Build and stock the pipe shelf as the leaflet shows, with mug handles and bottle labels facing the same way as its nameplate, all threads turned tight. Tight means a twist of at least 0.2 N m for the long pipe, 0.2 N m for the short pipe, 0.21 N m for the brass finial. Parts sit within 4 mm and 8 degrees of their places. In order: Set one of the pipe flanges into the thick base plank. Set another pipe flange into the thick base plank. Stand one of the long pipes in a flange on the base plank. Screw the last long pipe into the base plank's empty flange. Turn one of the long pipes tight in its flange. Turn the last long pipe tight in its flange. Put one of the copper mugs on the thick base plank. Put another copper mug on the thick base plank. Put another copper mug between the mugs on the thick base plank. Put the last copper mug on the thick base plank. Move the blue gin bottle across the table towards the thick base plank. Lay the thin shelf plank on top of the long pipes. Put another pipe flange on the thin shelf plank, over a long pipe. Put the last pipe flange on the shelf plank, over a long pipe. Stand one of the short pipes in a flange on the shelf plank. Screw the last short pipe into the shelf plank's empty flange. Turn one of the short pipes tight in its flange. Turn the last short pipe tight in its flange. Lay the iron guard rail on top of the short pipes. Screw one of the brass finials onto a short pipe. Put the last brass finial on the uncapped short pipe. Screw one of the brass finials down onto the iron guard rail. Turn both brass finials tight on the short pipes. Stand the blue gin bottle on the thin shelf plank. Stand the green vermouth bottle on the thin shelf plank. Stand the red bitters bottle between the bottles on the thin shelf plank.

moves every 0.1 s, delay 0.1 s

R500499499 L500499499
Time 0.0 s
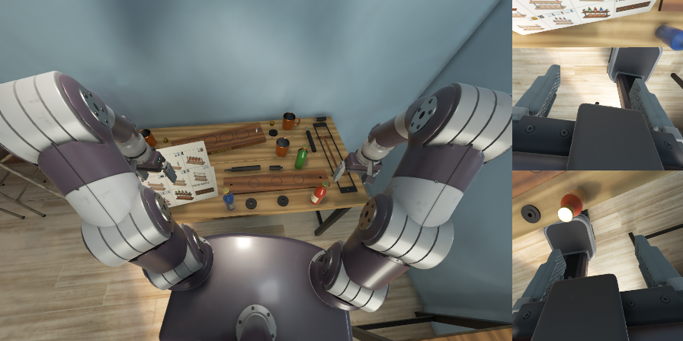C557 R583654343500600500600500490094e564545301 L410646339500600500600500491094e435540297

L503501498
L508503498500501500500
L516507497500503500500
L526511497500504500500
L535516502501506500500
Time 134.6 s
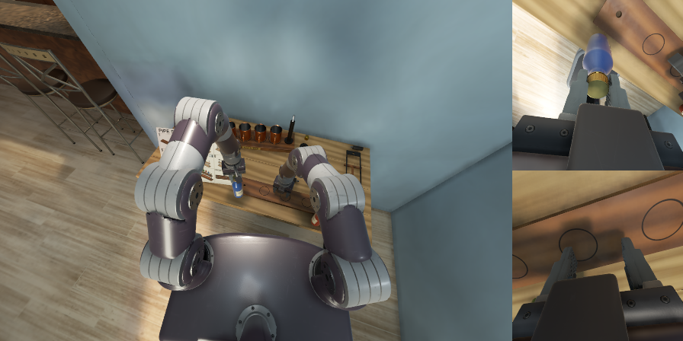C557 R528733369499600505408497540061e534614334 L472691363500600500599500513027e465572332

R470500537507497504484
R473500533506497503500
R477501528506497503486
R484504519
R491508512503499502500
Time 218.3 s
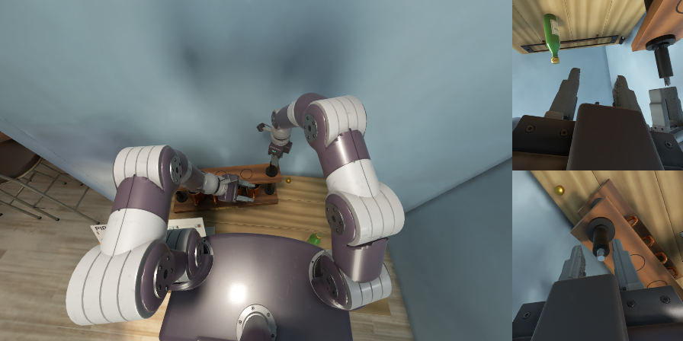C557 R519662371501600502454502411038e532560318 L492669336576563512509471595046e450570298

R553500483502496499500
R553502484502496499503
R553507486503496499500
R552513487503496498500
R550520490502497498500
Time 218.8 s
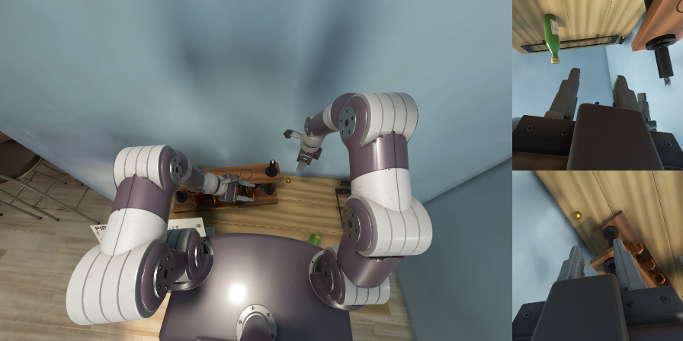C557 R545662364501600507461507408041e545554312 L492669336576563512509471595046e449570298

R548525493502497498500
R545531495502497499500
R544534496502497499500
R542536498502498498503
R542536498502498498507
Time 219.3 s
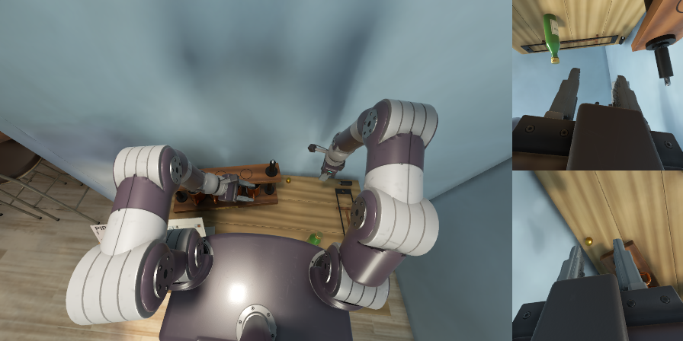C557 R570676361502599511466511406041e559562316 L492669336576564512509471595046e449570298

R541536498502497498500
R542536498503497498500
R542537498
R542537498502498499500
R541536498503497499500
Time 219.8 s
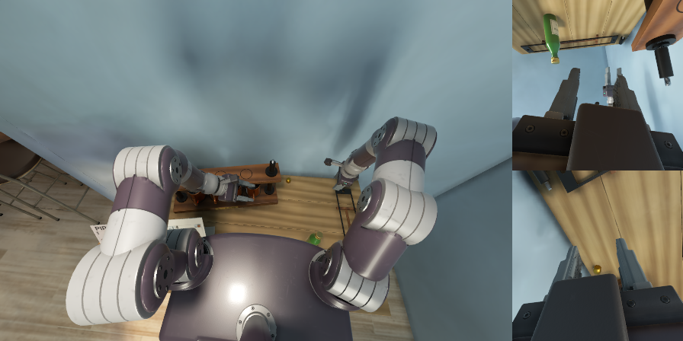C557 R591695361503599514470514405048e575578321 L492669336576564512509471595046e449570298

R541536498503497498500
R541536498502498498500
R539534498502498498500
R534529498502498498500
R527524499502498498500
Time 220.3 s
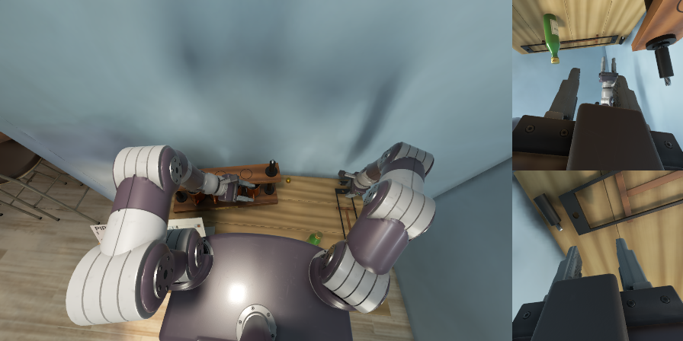C557 R612714360503599517475517405048e589598320 L492669336576564512509471595046e449570298

R520518499502499499500
R514513499
R508507499501500499500
hold
hold
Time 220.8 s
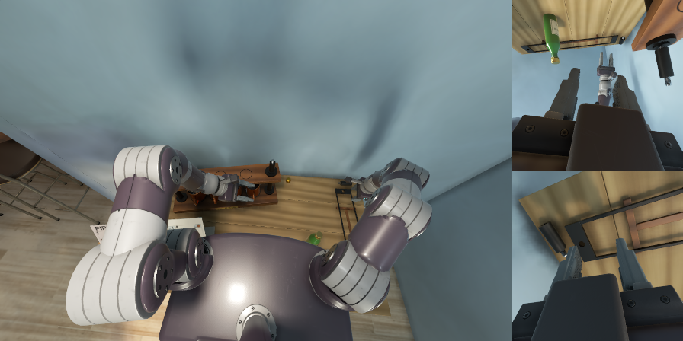C557 R622723360504598519477519405048e594610318 L492669336576564512509471595046e449570298

hold
hold
hold
R498498500
hold
hold
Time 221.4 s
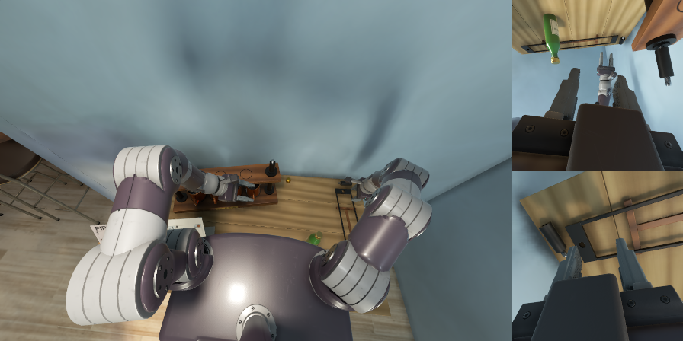C557 R622723361504598519477520405048e594610318 L492669336576564512509471595046e449570298

hold
B500496503
B499485513
B499470526
B499457537
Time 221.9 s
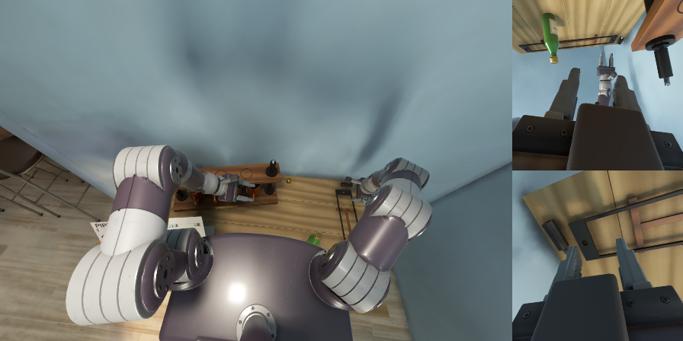C557 R624722360505598519477520405048e596610317 L493669335577563512509471595046e450570298

B499448545
B499445548
B499449545
B499458536
B499472525
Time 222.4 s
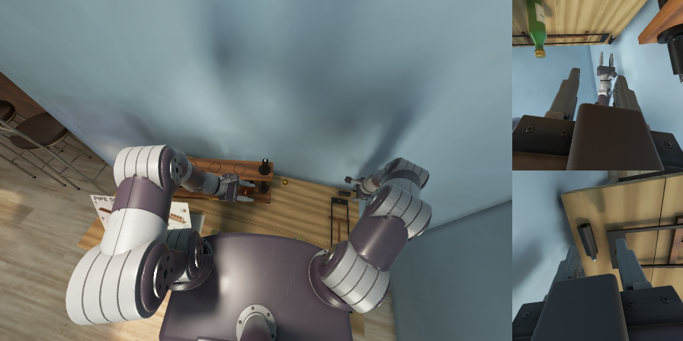C557 R621723361504598519477520405048e591610318 L491669336576564512509471595046e445570300

B500488511
hold
hold
hold
hold
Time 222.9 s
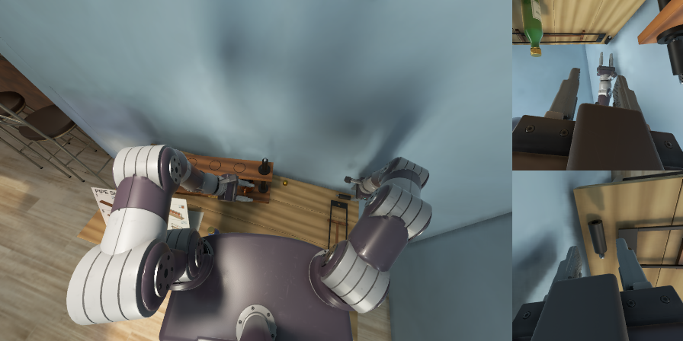C557 R623722360505598519478520405048e595609318 L492669336576563512509471595046e450570298

hold
hold
hold
hold
hold
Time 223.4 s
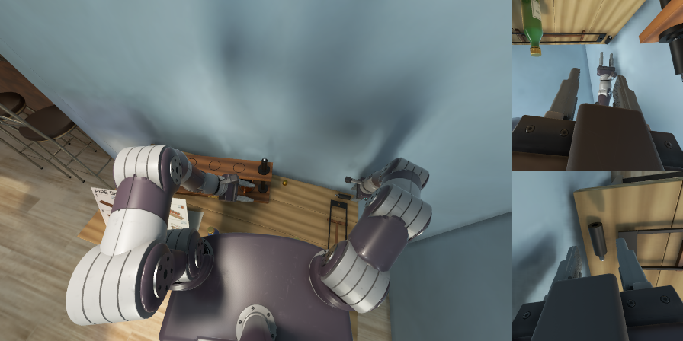C557 R622723361504598519477520405048e594610318 L492669336576564512509471595046e449570298

hold
R500503500
R500508502
R499516504
R500523506500499499500
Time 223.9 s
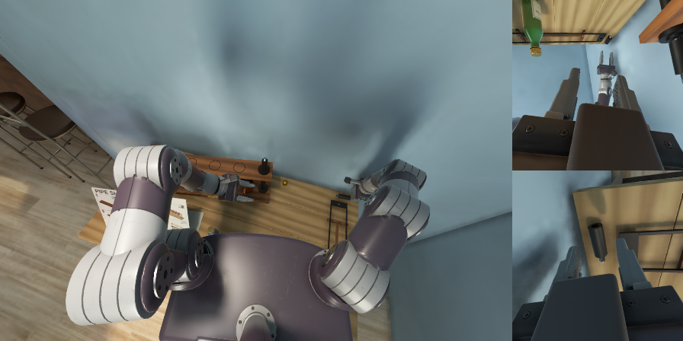C557 R623725361504598519477520405048e594612319 L492669336576564512509471595046e449570298

R500528505
R500527505
R500522504501500500500
R500516503
R500511502
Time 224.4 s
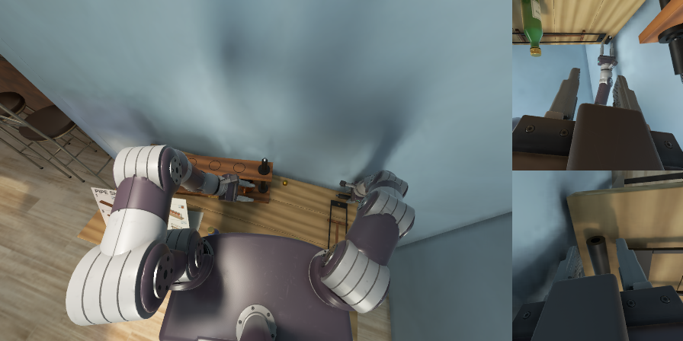C557 R623739364504598519478519404048e593627319 L492669336576564512509471595046e449570298

R499508501
R499504501
R499501500
hold
hold
R499499499500500500465
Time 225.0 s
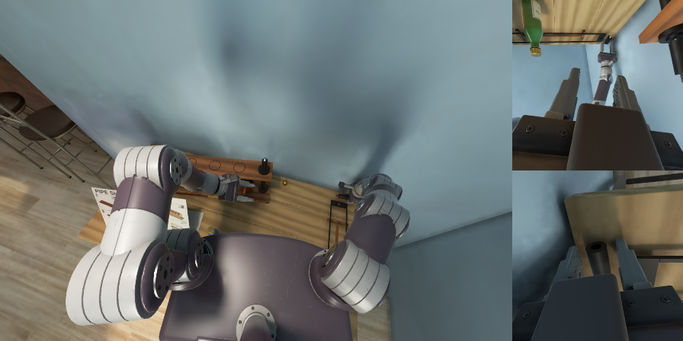C557 R623742365504598519478520404048e592633319 L492669336576564512509471595046e449570298

hold
hold
hold
hold
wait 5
R499493498 L501500499
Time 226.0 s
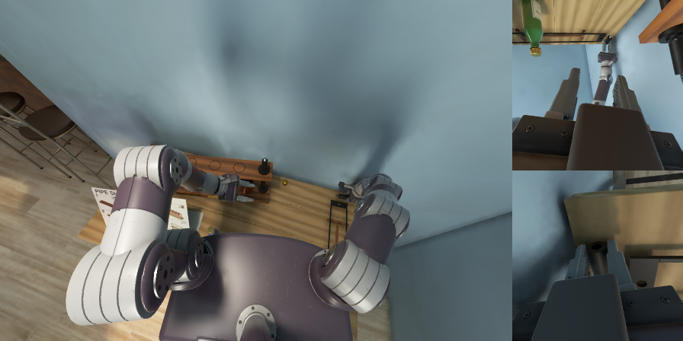C557 R623742365504598519478520404026e592633319 L492669336576564512509471595046e449570298

R499486497 L504501499499500500500
R498475495 L508503499497500501500
R494468492 L512505500495500501500
R481466489500499504500 L517506501494500501500
R466469487499498509500 L521508501493500501500
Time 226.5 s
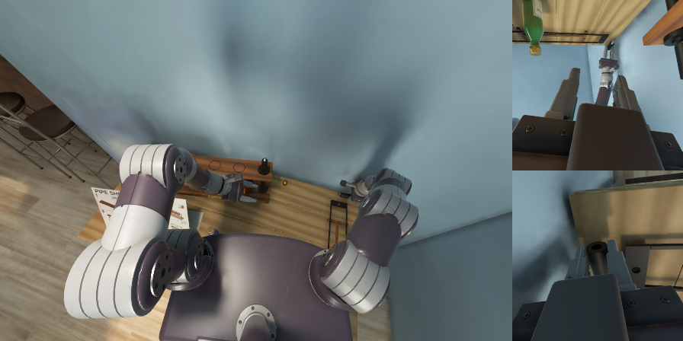C557 R622734363505598520478520405026e593621319 L495670336575565509510475596046e451571300

R455472485498497513500 L526509501491499502500
R448474483498496515500 L529511501490499502500
R447475483498496515500 L527510501491499502500
R446475483498496515500 L524509500492499502500
R446475483499496515500 L519506500494499501500
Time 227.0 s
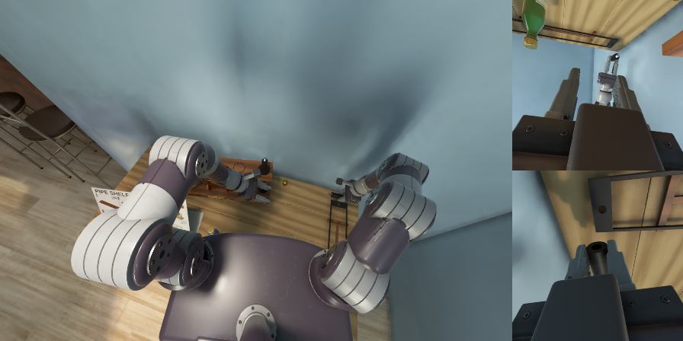C557 R600720355484597517480514403026e589603318 L509676337573568499510491599046e459575307

R445474482499496516500 L515505501495500501500
R445474483499496516500 L509503500
R445474483499496516500 L505501500498500500500
R446474482499496516500 L502499500
R446474482499496515500
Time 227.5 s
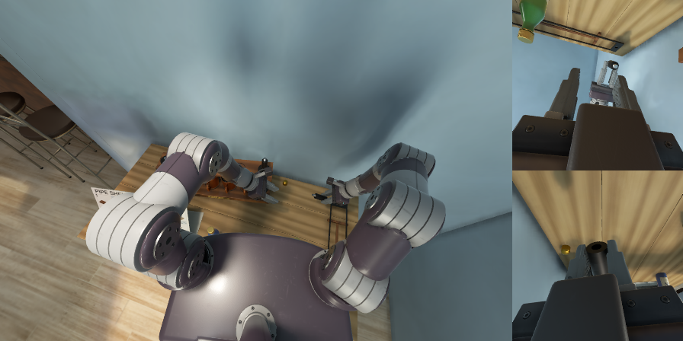C557 R573707347459590514483507402026e582591316 L517679337571570493510500600046e464577311

R446473482498496515500
R447474483499496515500
R453476485499497514500
R460480487499498512500
R472485490499498509500
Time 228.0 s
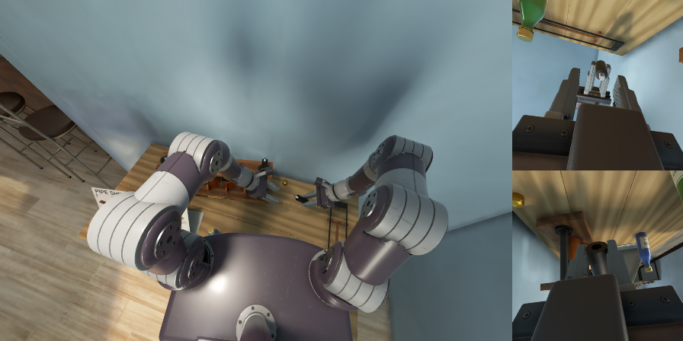C557 R547694338438578509488502401026e574584315 L517679337572569493510500600046e465578311

R483490494500498506500
R492494497
R496497498
hold
hold
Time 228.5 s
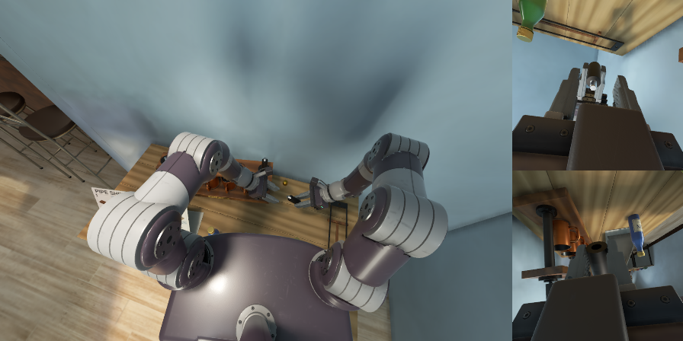C557 R538690335431572507491500400026e571582315 L517679337572569493510500600046e465578311

hold
hold
hold
L498499499
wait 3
L504500499500500500497
L509500498
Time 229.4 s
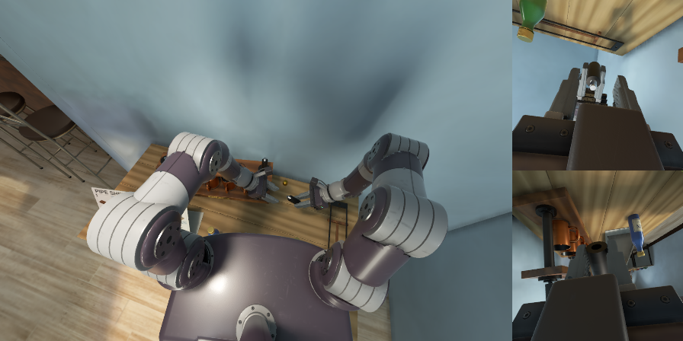C557 R538690335431572507491500400026e571582315 L517679337572569493510500600046e465577311

L518500496
L525501495
R500499499 L530505495500500499500
L530509495
L523511496
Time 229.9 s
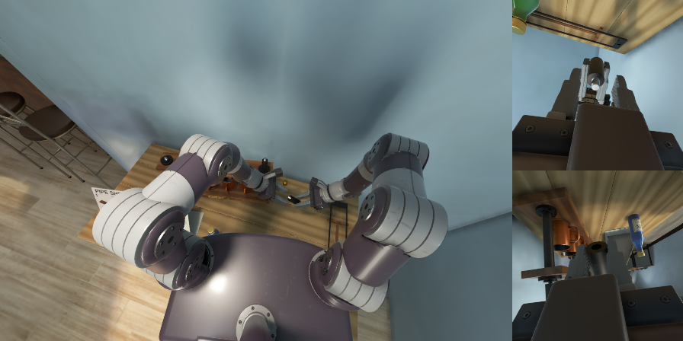C557 R538690335431572507491500400026e571582315 L527680336572569492510501600043e471580311

L515510498
L509508498
L506506498
L503503498
hold
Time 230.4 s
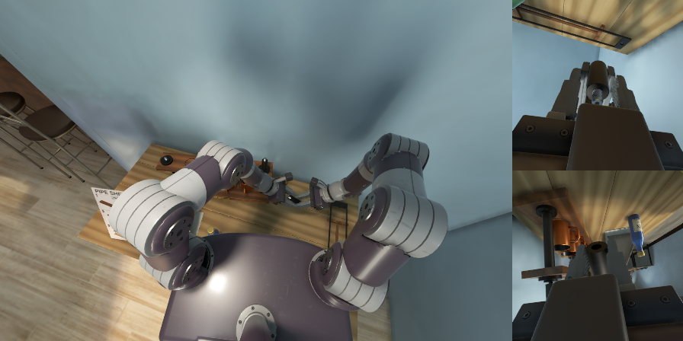C557 R538690335431572507491500400026e571582315 L536685335572569492510501599043e476585311

hold
hold
L499499500500500500470
hold
L499499499
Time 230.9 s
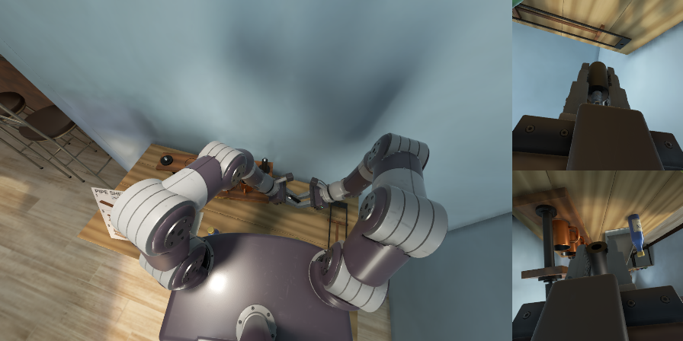C557 R538690335431572507491500400026e571582315 L536686335572569492510501600026e477585311

hold
hold
hold
R499499499500500500520
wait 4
R501498499
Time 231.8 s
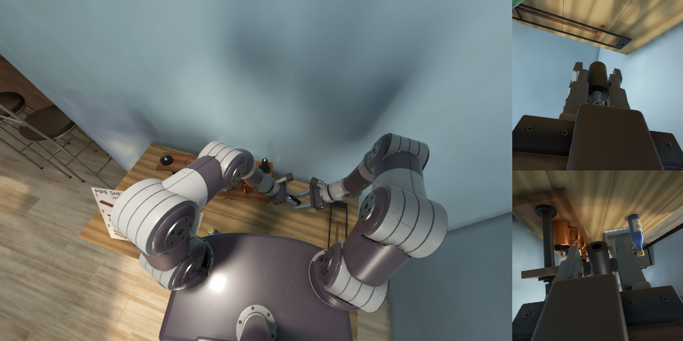C557 R538690335431572506491500400046e571582315 L536686335572569492510501600026e477585311

R503495499 L497497499
R505493499 L493494500
R507491498 L484491501499498501500
R509488498 L472489502497495503500
R510486498 L459489504494492506500
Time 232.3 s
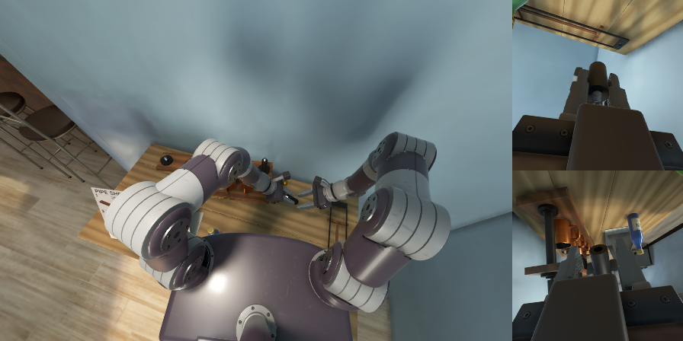C557 R541687335431572507491500400046e572580313 L532683336571570493508502600026e474583311

R511486498 L449492506491488509500
R510488498 L444494507490486510500
R508490498 L443495507489486511500
R506492498 L442495507489486511500
R504495499 L442495507489486512500
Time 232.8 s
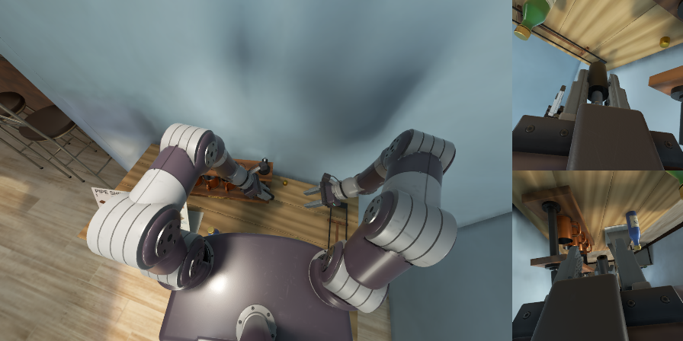C557 R547681335431572507490500400046e575575310 L505679339561579496484517597026e463572312

R501497499 L442494506490485512500
R500498499 L441494507491484512500
L441494507492483511500
L442495507492483511500
L442495506493483511500
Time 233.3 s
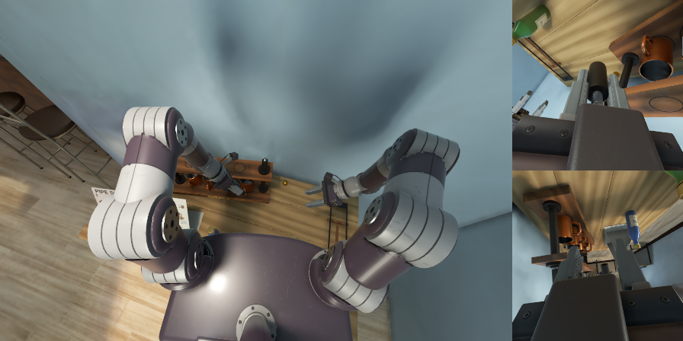C557 R548680335431572506491500400046e576574310 L475676343546589498453527584026e450563315

L441494507493483511500
L441494507493483512500e479493500
L442494506493483512500
L441493506494482512500
L441493507496482511500
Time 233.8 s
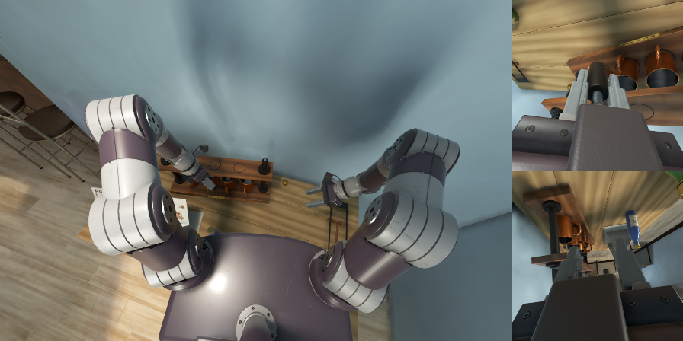C557 R548680334431572506491500400046e576574309 L445673347529596498425524562026e439559315

L442493508498482511500
L441493507498482511500
L441493507498481511500
L441493507498481511500
L446493506499483511500
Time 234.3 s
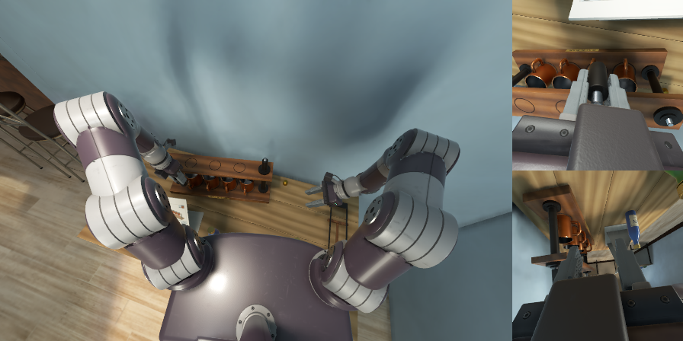C557 R548680335431572506491500400046e576574310 L415670351513599500406512532026e428558314

L452493505499485510500
L464494504499488508500
L475496502499492505500
L486497501500496503500
hold
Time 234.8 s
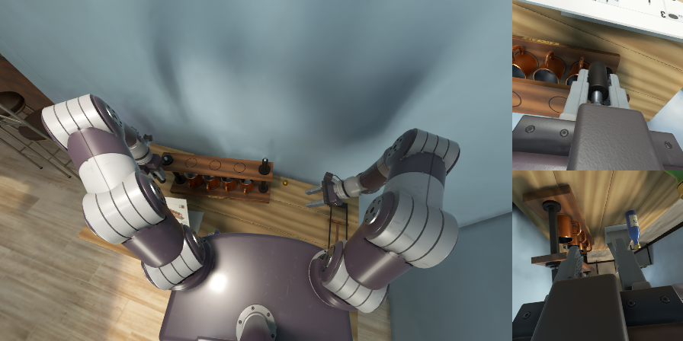C557 R548680334431572506491500400046e576574309 L395668354500600499401500511026e422559315

L499498499500499501500
hold
hold
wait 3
R501500499 L502499499
R502500499
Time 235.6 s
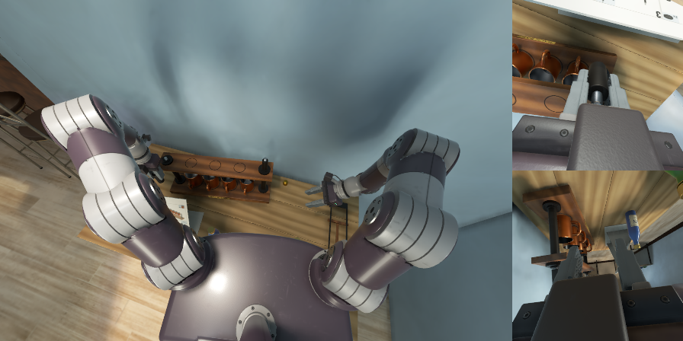C557 R548680334431572506491500400046e576574309 L394668354499600499401499510026e421560315

hold
hold
hold
B500504497
B502515488
B504530476
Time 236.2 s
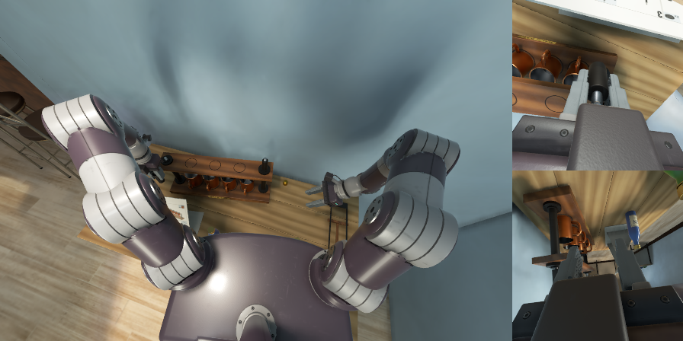C557 R548680335431572506491500400046e576574310 L395668354499600499401499510026e421560315

B506544465
B506553459
R495499499 B507556457
B507552459
B506542466
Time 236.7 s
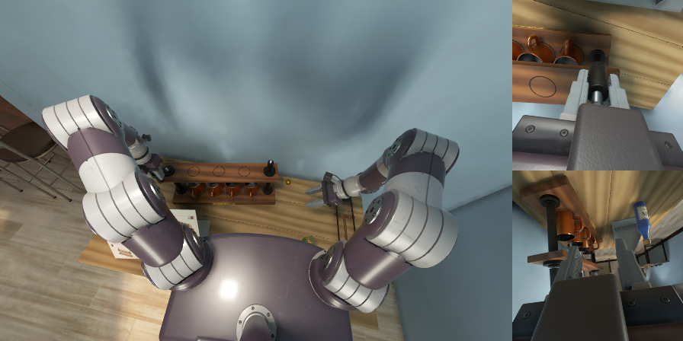C557 R548680335431572506491500400046e577574310 L395668354499600499401499510026e422560315

B503529477
B501512490
hold
hold
hold
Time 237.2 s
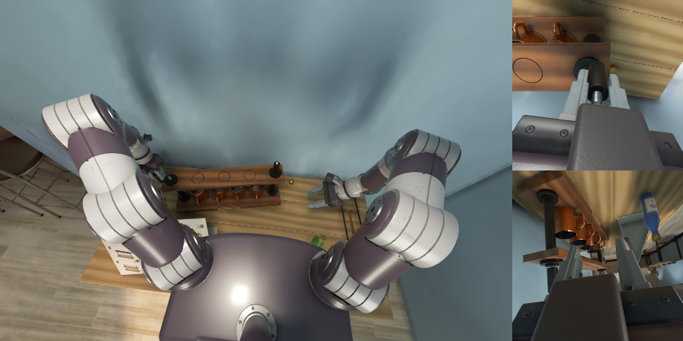C557 R550680334431572506491500400046e578575309 L396668353499600499401499510026e423559314

hold
hold
hold
hold
hold
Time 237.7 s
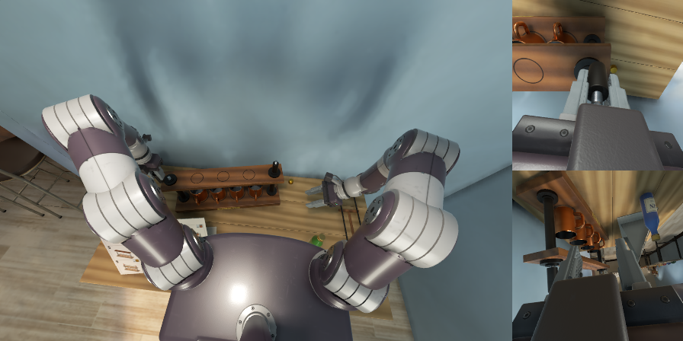C557 R548680334431572506491500400046e577574309 L395668354499600499401499510026e422560315

R501497499503496499500 L502498499
R498495501506491498500 L502498500
R496491503510486497500 L503498500
R496489503513481496500 L504498500500501499500
R495486504517475495500 L505498500
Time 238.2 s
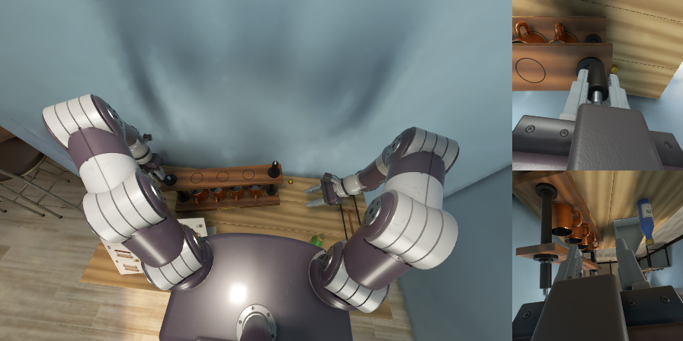C557 R547679335432574504502508400046e574572309 L395668354499600499401499510026e422559315

R494483506520471494500
R494482506521469494500 L502498500
R494482506521468494500
R494481507521468493500
R494481507521468493503
